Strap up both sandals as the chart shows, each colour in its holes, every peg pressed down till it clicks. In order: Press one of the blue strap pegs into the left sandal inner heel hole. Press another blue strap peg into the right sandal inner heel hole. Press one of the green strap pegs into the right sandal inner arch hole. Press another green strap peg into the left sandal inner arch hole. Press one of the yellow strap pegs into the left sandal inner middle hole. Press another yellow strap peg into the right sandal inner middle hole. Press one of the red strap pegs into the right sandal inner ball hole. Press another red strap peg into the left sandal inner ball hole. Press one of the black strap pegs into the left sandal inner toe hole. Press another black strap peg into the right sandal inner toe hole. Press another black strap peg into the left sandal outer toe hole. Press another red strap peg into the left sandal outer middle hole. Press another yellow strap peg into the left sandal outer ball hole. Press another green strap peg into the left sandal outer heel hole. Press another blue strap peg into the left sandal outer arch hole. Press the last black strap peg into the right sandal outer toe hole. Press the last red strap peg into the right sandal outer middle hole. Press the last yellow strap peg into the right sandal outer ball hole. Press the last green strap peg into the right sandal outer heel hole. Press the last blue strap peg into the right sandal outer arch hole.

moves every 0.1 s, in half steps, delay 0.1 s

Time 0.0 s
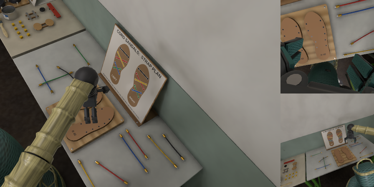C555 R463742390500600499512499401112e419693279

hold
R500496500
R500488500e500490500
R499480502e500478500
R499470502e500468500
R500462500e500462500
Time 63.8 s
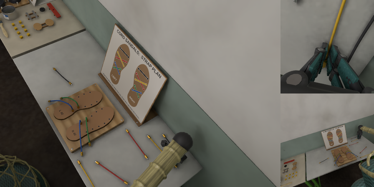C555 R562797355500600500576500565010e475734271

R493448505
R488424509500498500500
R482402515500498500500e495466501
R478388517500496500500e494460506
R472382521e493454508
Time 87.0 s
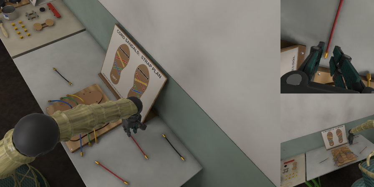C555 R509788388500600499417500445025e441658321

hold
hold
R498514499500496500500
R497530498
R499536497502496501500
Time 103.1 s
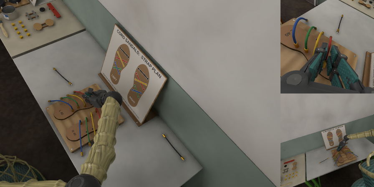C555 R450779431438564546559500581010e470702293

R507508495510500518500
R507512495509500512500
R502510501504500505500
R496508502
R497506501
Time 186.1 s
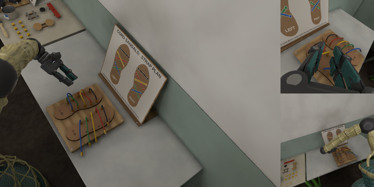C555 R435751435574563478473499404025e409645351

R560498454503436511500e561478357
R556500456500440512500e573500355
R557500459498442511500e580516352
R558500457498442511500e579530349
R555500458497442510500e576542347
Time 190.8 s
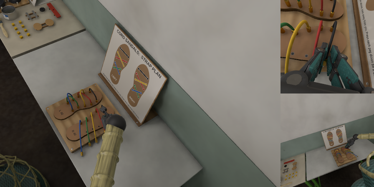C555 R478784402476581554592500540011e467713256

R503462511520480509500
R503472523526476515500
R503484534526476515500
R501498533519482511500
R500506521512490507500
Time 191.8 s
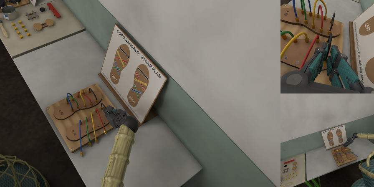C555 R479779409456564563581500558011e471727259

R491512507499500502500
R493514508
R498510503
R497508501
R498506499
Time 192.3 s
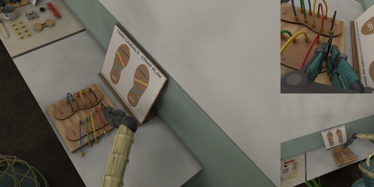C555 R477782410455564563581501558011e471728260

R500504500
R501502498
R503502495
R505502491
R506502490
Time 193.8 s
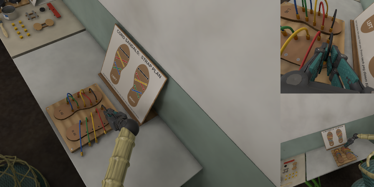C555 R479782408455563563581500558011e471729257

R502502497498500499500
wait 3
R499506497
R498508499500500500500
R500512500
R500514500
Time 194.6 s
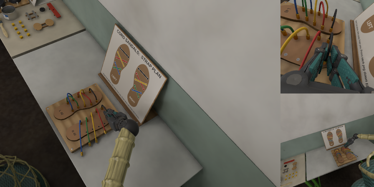C555 R479782408455562564581500558011e471730257

R498518499
R498522499
R500522500
R500516500
R500512500
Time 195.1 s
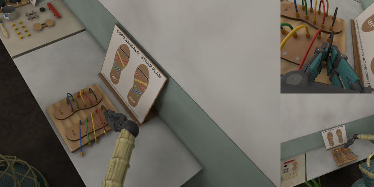C555 R479784407455562564581500558011e471730257

R498510499
R498508499
hold
hold
R500500500500500500500
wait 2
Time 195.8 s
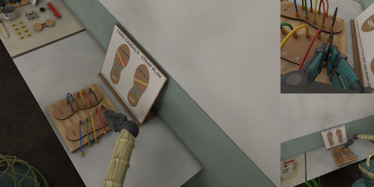C555 R479784407455562564581500558011e471730257

hold
R499500502500500500500
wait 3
R500500500500500500514
hold
hold
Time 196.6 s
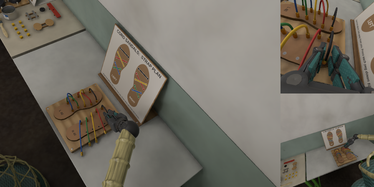C555 R479784407454562564581500558025e471730257

R497498501
R498498499
R504496493498500499500
R512490484497500498500
R518472469497500498500
R521456457493502496500
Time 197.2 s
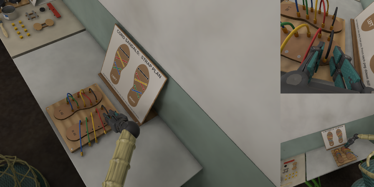C555 R481782405455563563581500558025e469729254

R510446448484508491500
R492450447474514485500
R471466451464520479500e470432468
R461486456459522476500
R463510472463520480500
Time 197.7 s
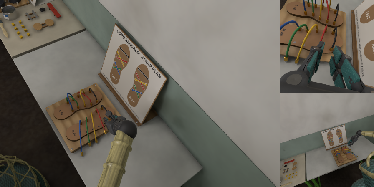C555 R479771391471580552588500547025e462713246

R469528489472514488500
R481532501485506494500
R490522506495502497500
R495510504
hold
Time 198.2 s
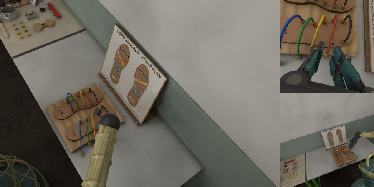C555 R474777389483590540592500539025e462707249

R499500502
hold
R499504502
R500520507500494500500
R502538513498488499500
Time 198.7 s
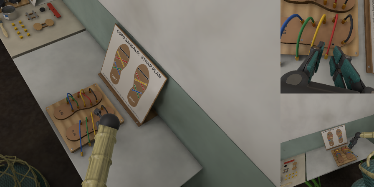C555 R474779389482590540591500541025e462708250

R499548518498490499500
R494544518500494500500e514514524
R494528510e509516512
R497516505500500500475
hold
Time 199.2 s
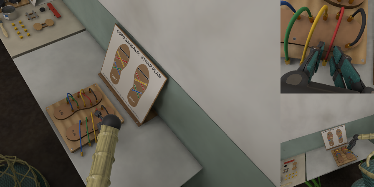C555 R474789393480590538589500546024e465711255

R498500503
hold
R499498502
R499488497502500501500
R498474496507498504500
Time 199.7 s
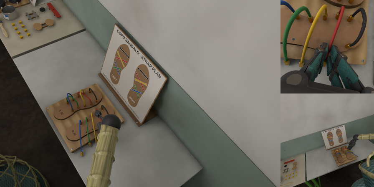C555 R474788393480590539589500545010e465711255

R489456503523494511500
R480448514537492519500
R470462524540490523500
R464482530538490522500
R469498528529494517500
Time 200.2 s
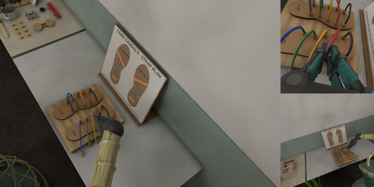C555 R467778397463571560585500552010e465721246

R480506518517496510500
R489506507
R495502504503500502500
hold
hold
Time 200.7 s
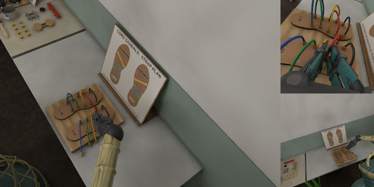C555 R465779399459564565585500553010e465726245

R499508497
R498514496
R498514499
R499512502
R499510502e502508501
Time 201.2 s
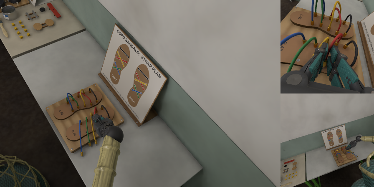C555 R465782399459564565585500553010e465727245

R498506499e502510501
R501504498
R501504498
R503504495
R505504491
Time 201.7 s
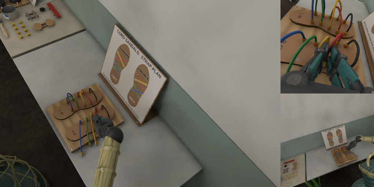C555 R465783399459564565585500553010e465728245

R506504490
R507502488
R507502488
R506502490
R505504491
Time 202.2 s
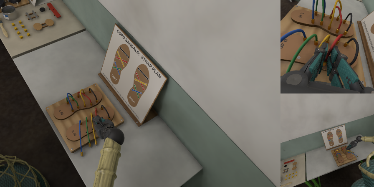C555 R466782397459563566585500553010e465729243

R504504493
hold
R503504495
hold
hold
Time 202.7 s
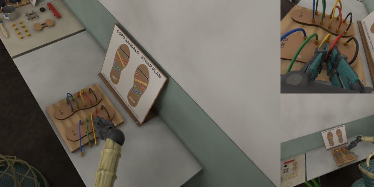C555 R466782397459563566585500553010e464729243

hold
hold
hold
hold
hold
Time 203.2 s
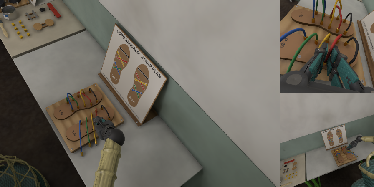C555 R466782397459563566585500553010e464729243

R501506498
R500510500497500501500
R500512500
R500516500
R500520500500500500500
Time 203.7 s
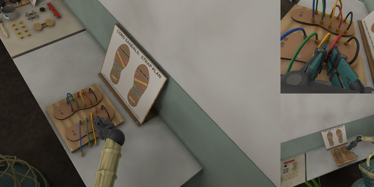C555 R466783397459563565585500553010e465729243

R500522500
R500520500
hold
R500514500
R500510500
hold
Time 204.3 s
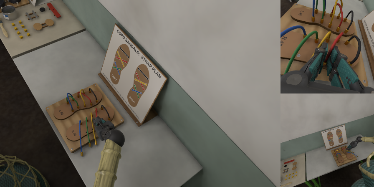C555 R466784397459563566585500553010e465730243

hold
R500500500500500500500
hold
hold
hold
hold
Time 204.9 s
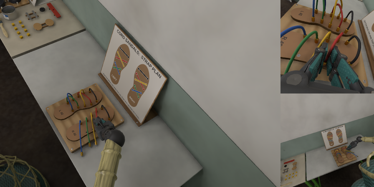C555 R466784397458563566585500553010e465730243

hold
hold
hold
R499500502500500500515
hold
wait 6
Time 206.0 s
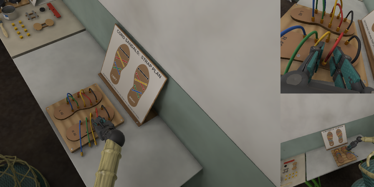C555 R466784397458563566585500553025e465730243

R499498497
R506496490498500499500
R512488479
R521470464
R527454446
R528446428498498499500
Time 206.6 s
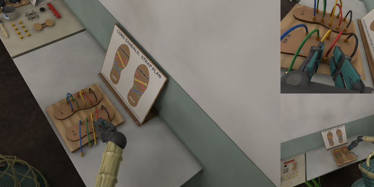C555 R470780391459563566585500553025e461729236

R523448416496498500500
R517462403496498500500
R512480400495496497508
R505502417495496497500e464528447
R496520447
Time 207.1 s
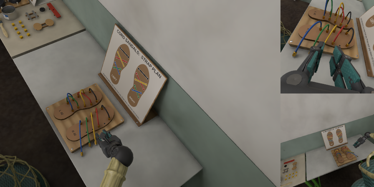C555 R475770366459566563584500555034e450733219

R485538486
R475544518498498499500
R472546537
R474542540
R480530530
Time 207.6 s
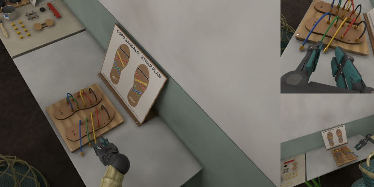C555 R470781367459567562583500556033e451735220

R485518517
R493508508
R498502503
hold
hold
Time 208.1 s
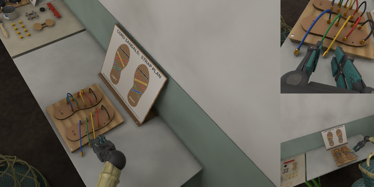C555 R468784370459567562583500556033e452734222

R490512513502504501494
R482524527503508502500
R479530532502508501500
R480526530502506501500
R485518521
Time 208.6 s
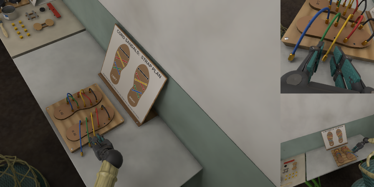C555 R464789376461566564586500552027e455735225

R493510512
R497504505
hold
R499502502500500500473
hold
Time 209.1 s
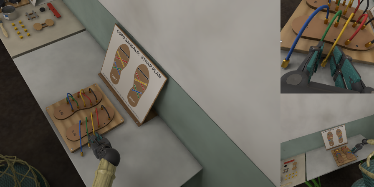C555 R463791378461565565586500551027e455735226

hold
hold
R498498499
R502492497
R506480494
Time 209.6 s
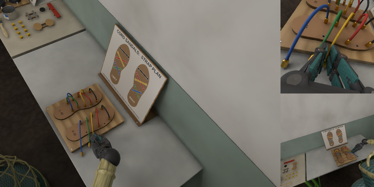C555 R463791377461565565586500551010e455735225

R509458496500498500500
R513438505500494500500
R513420521500492500500e514480524
R511414537500492500500
R520424549500492500500
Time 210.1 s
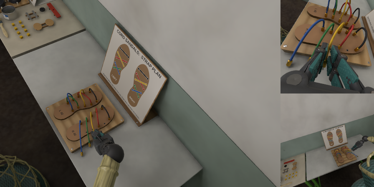C555 R467776379459565564584500554010e457730229

R528440558502490501500
R535468567502490501500
R534498569502492501500
R513528561500494500500
R492550549
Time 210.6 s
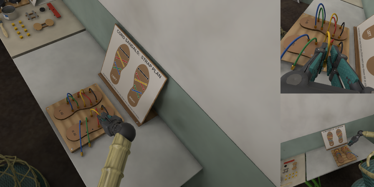C555 R475767396452564560579501562010e466724248

R480556539501498498500e517520531
R477552531
R481538521
R488522512
R493510505
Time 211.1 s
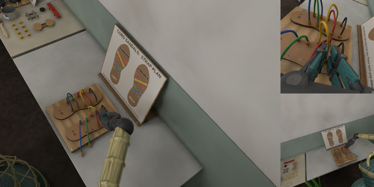C555 R470779404452565559578500563010e469727255

hold
hold
hold
hold
hold
R504498498513500510500
